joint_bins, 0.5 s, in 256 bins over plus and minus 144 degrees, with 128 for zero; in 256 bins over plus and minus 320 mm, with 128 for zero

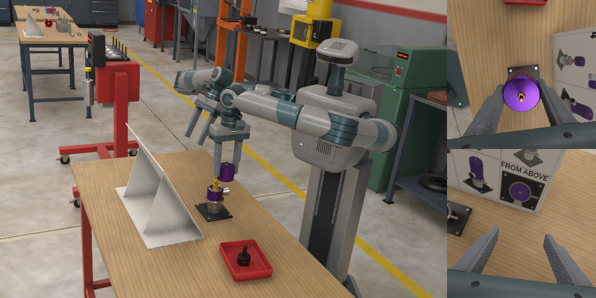R joints 94 61 -67 136 -96 104 81, 512 -311 195, 43 -7 -90, -16 -99 0, 80. L joints 107 10 -91 82 -74 94 145, 614 -34 190, 0 0 -100, 95 -30 0, 57. Torso joints 627. Base. Camera 1651 908 850, -68 -63 -38, -70 71 8

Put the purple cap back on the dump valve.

128 128 128 128 128 128 128 159 127 125 128 126 128 127 129 94 128 128 128 128
